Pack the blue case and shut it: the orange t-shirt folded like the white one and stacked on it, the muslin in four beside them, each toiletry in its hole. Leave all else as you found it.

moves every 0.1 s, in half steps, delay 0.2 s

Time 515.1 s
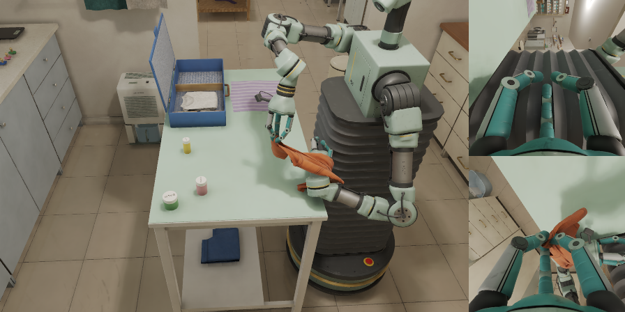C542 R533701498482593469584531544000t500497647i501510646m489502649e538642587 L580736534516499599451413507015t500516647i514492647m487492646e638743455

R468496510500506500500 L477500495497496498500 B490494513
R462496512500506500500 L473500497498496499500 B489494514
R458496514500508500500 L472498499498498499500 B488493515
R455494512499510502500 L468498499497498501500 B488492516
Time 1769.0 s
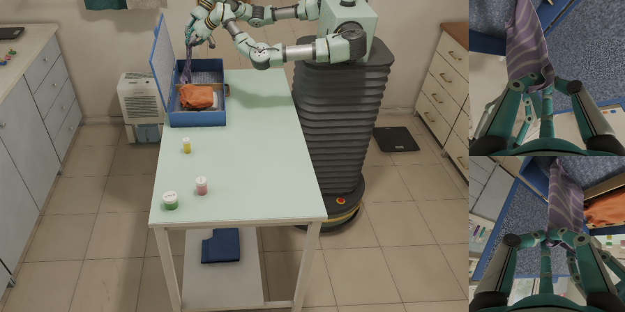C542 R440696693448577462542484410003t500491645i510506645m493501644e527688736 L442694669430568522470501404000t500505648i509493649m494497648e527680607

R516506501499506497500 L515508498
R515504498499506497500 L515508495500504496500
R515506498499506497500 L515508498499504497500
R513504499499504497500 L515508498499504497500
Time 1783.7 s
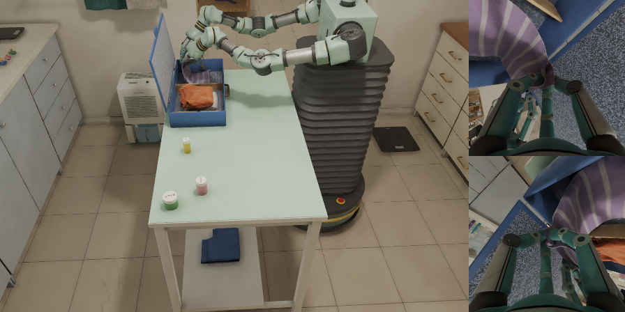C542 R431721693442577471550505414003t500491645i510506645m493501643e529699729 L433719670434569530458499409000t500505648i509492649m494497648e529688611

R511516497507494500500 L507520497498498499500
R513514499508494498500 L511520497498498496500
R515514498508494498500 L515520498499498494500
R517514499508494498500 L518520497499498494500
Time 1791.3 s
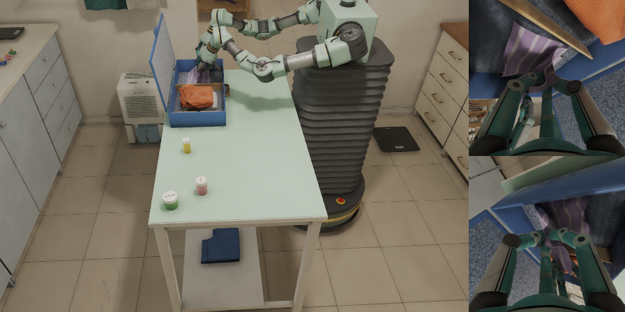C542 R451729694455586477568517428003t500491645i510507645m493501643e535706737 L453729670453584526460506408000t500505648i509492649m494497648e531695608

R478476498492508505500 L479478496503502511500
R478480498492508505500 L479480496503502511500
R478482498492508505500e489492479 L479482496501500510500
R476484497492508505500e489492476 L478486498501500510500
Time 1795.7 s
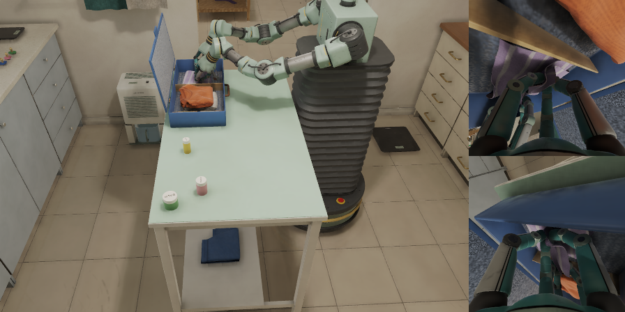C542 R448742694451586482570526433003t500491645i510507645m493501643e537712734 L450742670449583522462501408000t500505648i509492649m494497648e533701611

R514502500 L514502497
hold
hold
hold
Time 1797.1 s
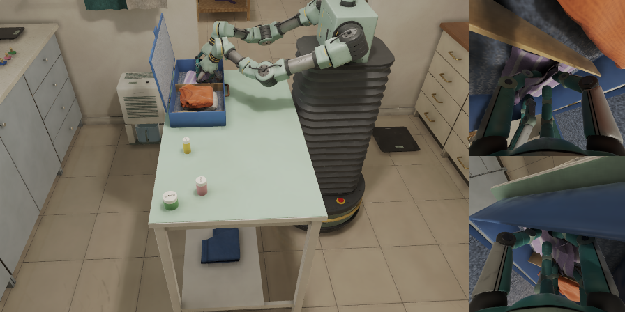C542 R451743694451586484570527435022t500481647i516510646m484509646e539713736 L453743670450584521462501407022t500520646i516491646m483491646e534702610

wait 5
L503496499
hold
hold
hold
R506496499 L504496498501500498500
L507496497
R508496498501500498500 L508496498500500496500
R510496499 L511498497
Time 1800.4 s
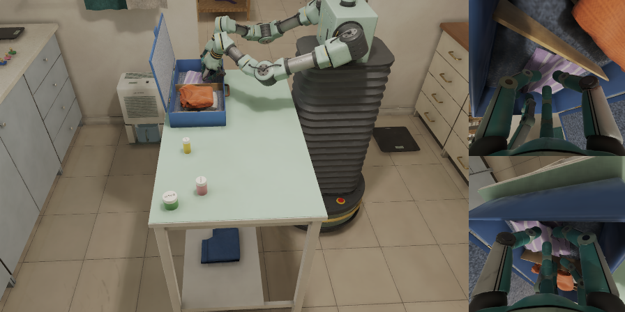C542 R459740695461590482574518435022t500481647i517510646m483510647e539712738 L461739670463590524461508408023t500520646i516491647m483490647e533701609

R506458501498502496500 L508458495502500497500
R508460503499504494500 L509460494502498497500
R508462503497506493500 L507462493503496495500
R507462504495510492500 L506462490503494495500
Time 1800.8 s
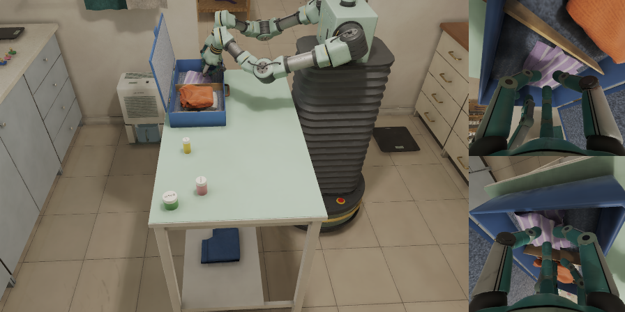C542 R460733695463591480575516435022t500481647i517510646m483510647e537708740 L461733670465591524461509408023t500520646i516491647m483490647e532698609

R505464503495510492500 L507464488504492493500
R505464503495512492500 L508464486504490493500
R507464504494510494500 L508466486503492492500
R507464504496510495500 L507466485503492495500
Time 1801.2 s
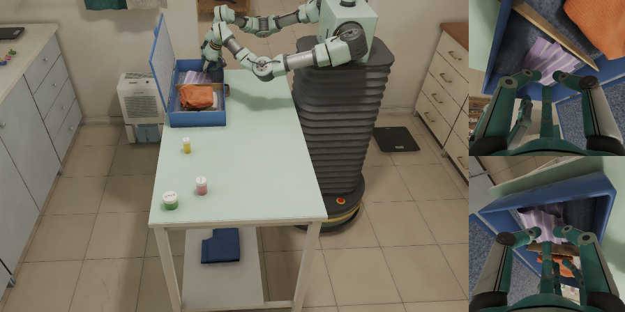C542 R461728696466592480572512432022t500481647i517510646m483510647e535704741 L462728669467591524464512407023t500520646i516491647m483490647e531695608

R506466506496510495500 L508468484503492495500
R506468506496510495500 L508468484503492495500
R504470505496510495500 L508470484503494495500
R505472503496510495500 L508470484503494495500
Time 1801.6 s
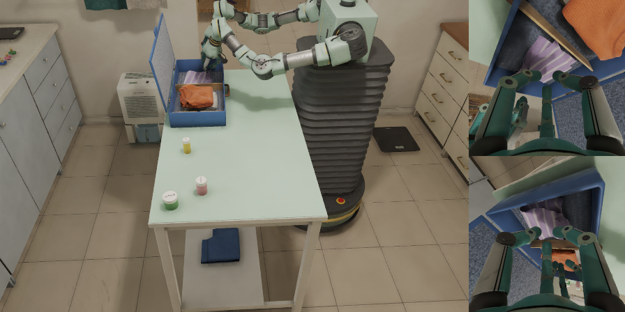C542 R461723697468592480568508427022t500481647i517510646m483510647e534700742 L463723667469592524469515406023t500520646i516491647m483490647e530692607

R505474503497508493500 L506474483503494495500
R504474505496508495500e492486495 L506474483502494497500
R504476505498506496500 L507476485502494497500
R504478505498506496500 L506478487502496497500
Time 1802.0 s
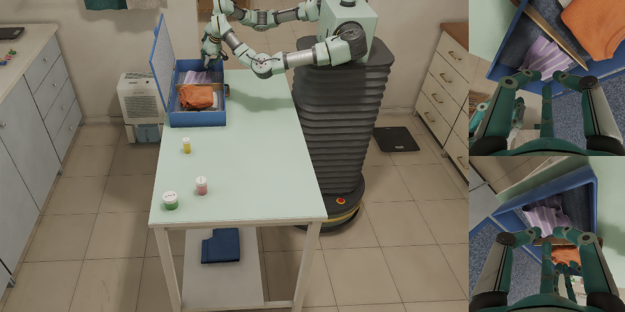C542 R462719698469593479564504424022t500481647i517510646m483510647e533696743 L463718665471592525473517405023t500520646i516491647m483490647e529690605

L505484492
R504490500
hold
hold
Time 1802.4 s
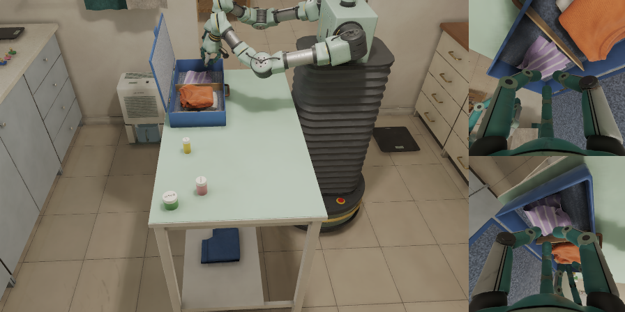C542 R462715699471593479562501421022t500481647i517510646m483510647e532694743 L464715663472593525476519405023t500520646i516491647m483490647e528688604

hold
R500502493503496499500t500505500i497498500m504498500 L506496487t500508501i507495500m493496500
R497506486507492497500 L509494475498500499500t500516501i515491500m486492500
R492514479508490495500t500506500i497498500m504497500 L511492464t500522500i520489500m481489500
R490516475511488493500t500505500i496498500m504497500 L512492458
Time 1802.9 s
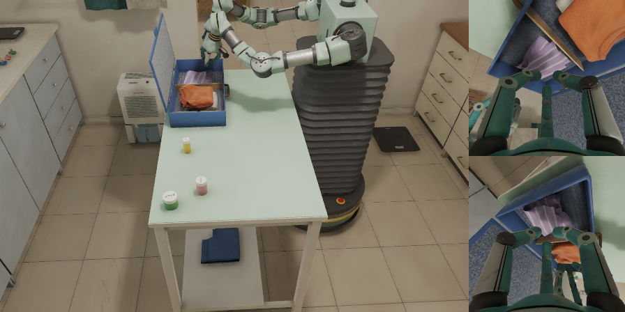C542 R462715699471593479562501421021t500482647i516510646m484509647e532694743 L464715662472593525476519405026t500521647i518490647m482490647e528688603

R487520471511486493500i496498500m504497500 L514492455499500497500
R487522471514482492500i496498500 L516492451498500496500
R489528469514480492500t500502499i499499499m502499499 L516490448
R487532471517480492500t500505498i495497498m506497497 L516490444497500498500
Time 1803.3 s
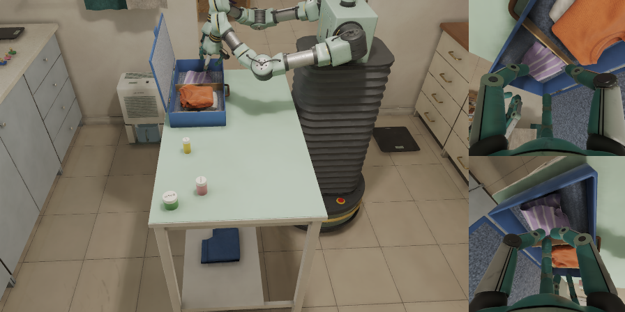C542 R460719696476595482567503426009t500489647i512507646m489506647e529693738 L465714656473593524476518405068t500543647i536480647m464479647e528689598

R487534471517480492500t500501500i498499500m501500500 L519488443498500496500
R489534469518480490500t500499501i499499501 L519490443
R490538470516480489500 L519488443496498495500
R490540470512480489500 L519488443495496497500
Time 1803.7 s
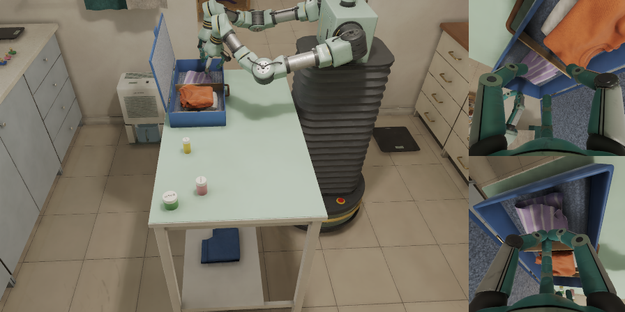C542 R457724691482598488575505434002t500492646i508505645m493504646e526692729 L467713648474594523477517404070t500543647i537479647m463479647e529688591

R489544472509482489500t500499500 L519486443493496496500
R489544472509482489500 L521486444494494494500
R491546476509484489500 L520486449
R495542478509484489500 L519488451496494495500
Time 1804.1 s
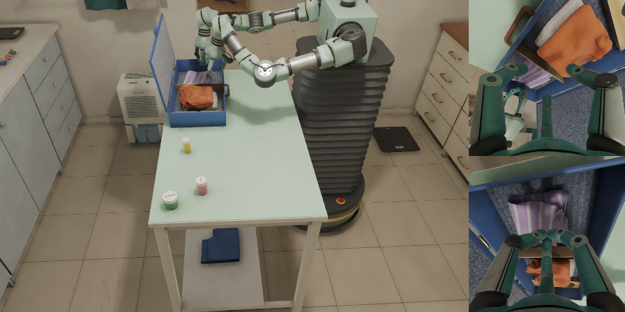C542 R455731687490599494582504443004t500490647i509505647m492505646e524689719 L470712639476595520479515404070t500543647i537479647m463479647e530687583

R498538485508486491500 L516490456495494497500
R502534489507486493500 L514492462495494497500
R507528497 L515494469495496497500
R511524502 L512496472495496497500
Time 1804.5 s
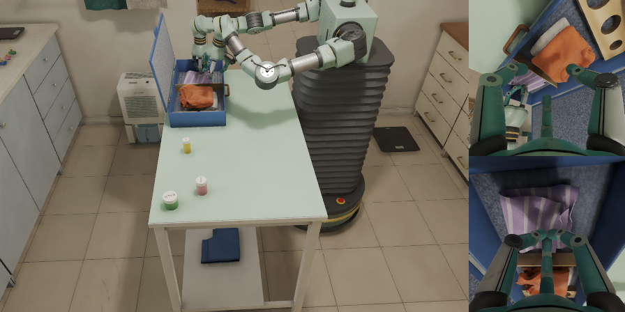C542 R453739683498600498587501451004t500490647i509505647m492505646e522685706 L472710630477596517482513403070t500543647i537479647m463479647e531684576

R513520506 L511496479497496498500
R515518507500500500500 L509496482497496498500
R514514508 L507496485498496499500
R516510508 L507496488498496499500
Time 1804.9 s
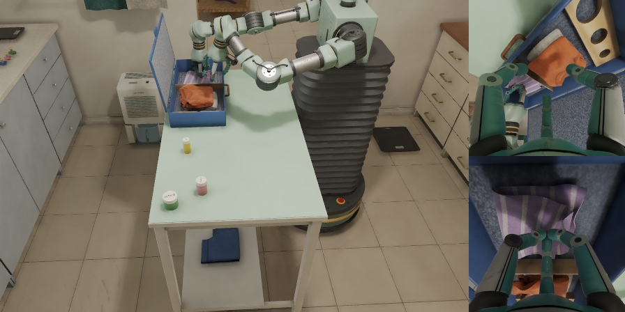C542 R453744682500600500589500455004t500490647i509505647m492505646e522683702 L474710625479597514485511402070t500543647i537479647m463479647e532683572

R519506512
R521502515
R522498518
R523498519
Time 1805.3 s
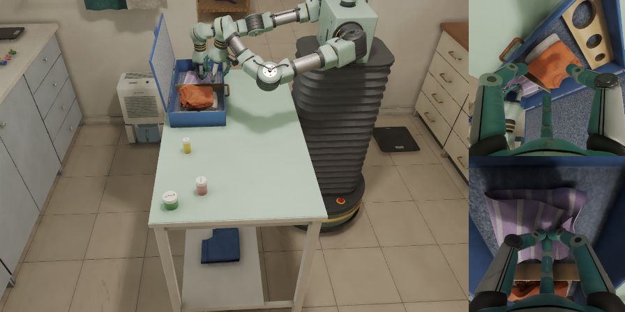C542 R454747684500600500589500455004t500490647i509505647m492505646e523687704 L475710623479597513487510401070t500543647i537479647m463479647e532682570

R523496519
R523496519
R522496518
R521498520
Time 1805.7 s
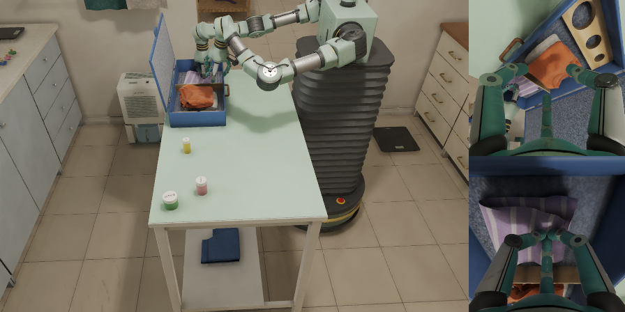C542 R457747686500600500589500455004t500490647i508505646m492505646e524692711 L475710623479597513487510401070t500543647i537479647m463479647e532682570

R521498520
R521496520
R522498518
R522498518
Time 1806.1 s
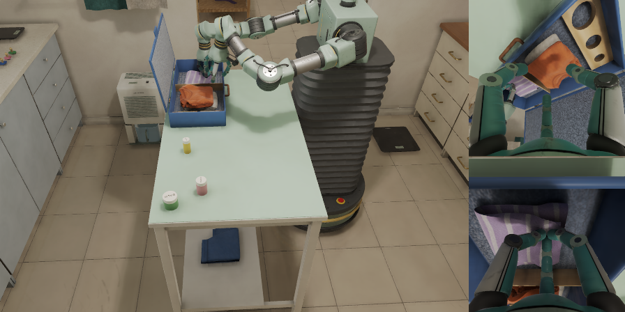C542 R459747689499600500589500455004t500490647i508505646m492505646e525695716 L475710623479597513487510401070t500543647i537479647m463479647e532682570

R521498520
R520498517
R520498517
R520496517
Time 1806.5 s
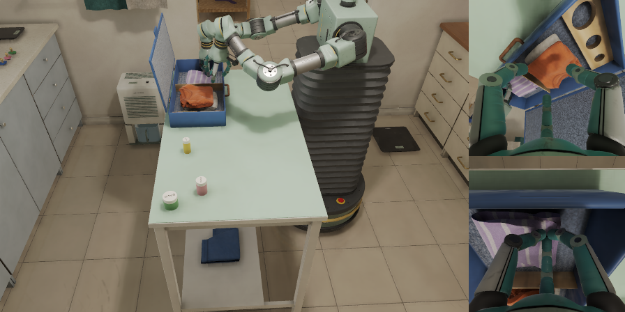C542 R462747692500600500589500455004t500490647i508505646m492505646e527698720 L475710623479597513487510401070t500543647i537479647m463479647e532682570

R520496517
R519496519
R515498514
hold
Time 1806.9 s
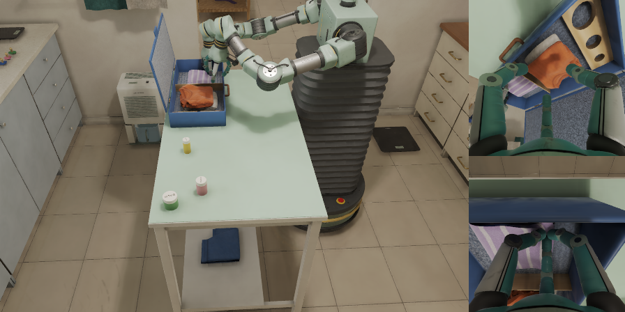C542 R465747695500600500589500455004t500490647i508505646m492505646e529700725 L475710623479597513487510401070t500543647i537479647m463479647e532682570

hold
hold
hold
hold
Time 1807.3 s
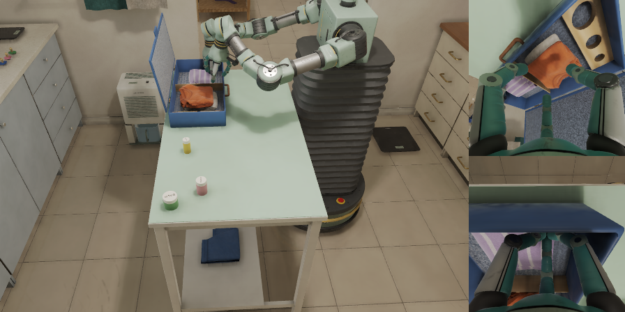C542 R466747697500600500589500455004t500490647i508505646m492505646e529701727 L475710623479597513487510401070t500543647i537479647m463479647e532682570

hold
L502498501
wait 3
R503486502t500496500i504502500m496502500
R503478499t500488500i511506500m489506500
R503468499t500483500i515509500m485509500
R504464498
R504458498
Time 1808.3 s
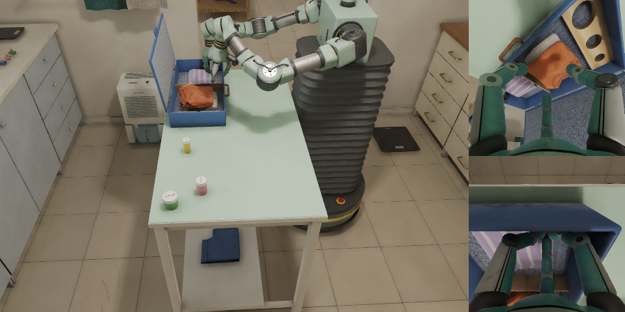C542 R466746697500600500589500455012t500485647i512507646m488507646e529700727 L475710623479597513487510401070t500543647i537479647m463479647e532682570

R502454497499502502500
R501448494497506505500
R501446491496510507500
R501444487495512508500
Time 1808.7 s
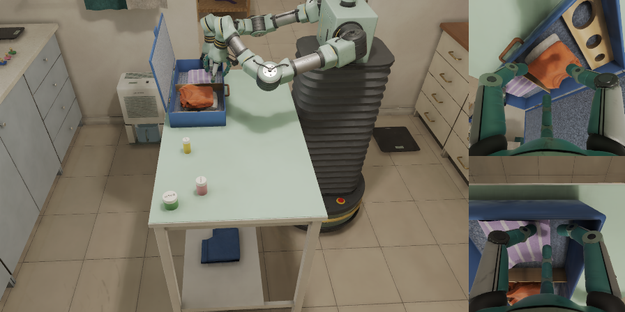C542 R466740697499600500589500455039t500472647i524514646m476514646e528697728 L475710623479597513487510401070t500543647i537479647m463479647e532682570

R501444487495514508500
R501446487494514510500
R501450487494514510500
R503452488494514510500e496488500
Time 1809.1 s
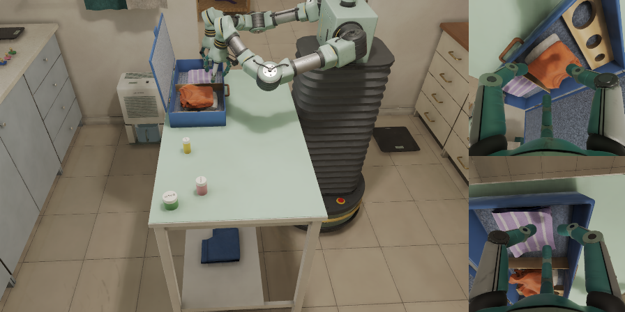C542 R465732695495600497586503449040t500472647i524514646m476514647e527693730 L475710623479597513487510401070t500543647i537479647m463479647e532682570

R503458488495514508500 Le498508511
R504460490496514507500
R504464490496514507500
R503468492494514506500
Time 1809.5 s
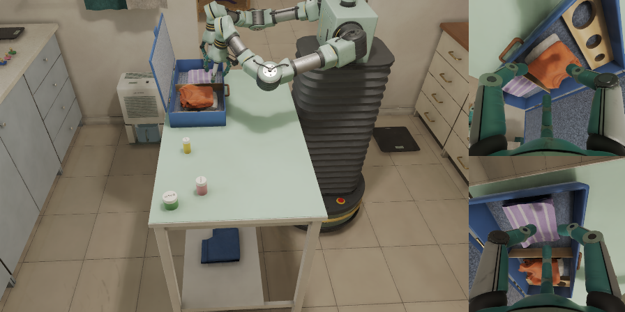C542 R465725693489599495581506442040t500472647i524514646m476514647e527691732 L475710623479597513487510401070t500543647i537479647m463479647e532682570

R503472492494512506500
R504476493495510504500
R503480495497508505500
R505486496
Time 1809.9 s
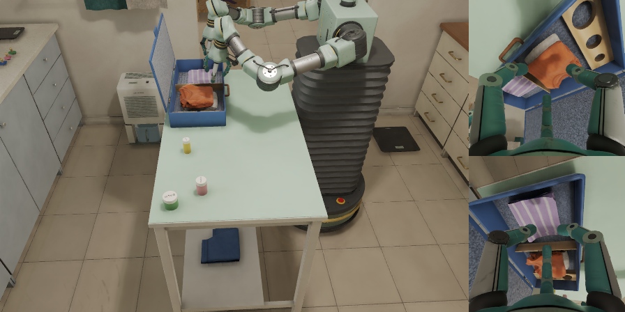C542 R465720691485599493577507436040t500472647i524514646m476514647e527689733 L475710623479597513487510401070t500543647i537479647m463479647e532683570

R504492498
R503496499500502500500
hold
hold
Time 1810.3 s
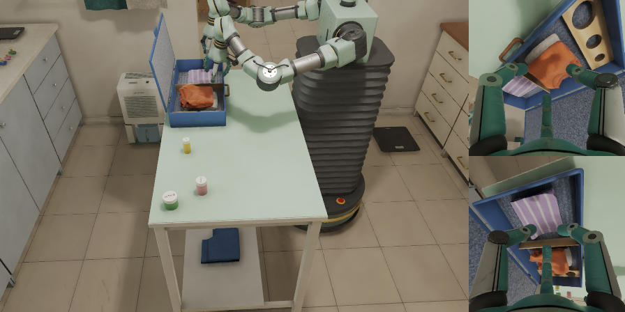C542 R465718690483598492574508433040t500472647i524514646m476514647e527688734 L475710623479597513487510401070t500543647i537479647m463479647e532683570

hold
R517484503t500492500i507504500m493504500 L503496483499504502500t500495500i495502500m505503500
R530472509497502501500t500490500i509505500m491505500 L504496467497506501500
R543456515496504502500 L504496448496508502500t500495500i495503500m505503500
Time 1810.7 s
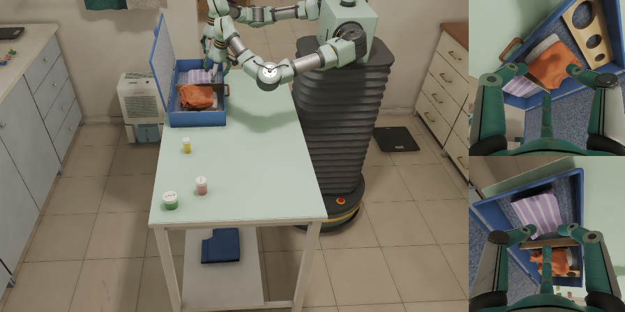C542 R465718690483598492574507433040t500472647i524514646m476514647e527688733 L475710623479597513487510401070t500543647i537479647m463479647e532683570

R550450517496506502500 L501496437494510501500i497502499m503501499
R559446518496508502500 L501496427494512501500t500494499i493504498m507504498
R567446521494508501500 L499498419494514501500t500498499i497502499m503502499
R576448522494508501500 L498498412494516501500t500495499i494504499m506504499e519512465
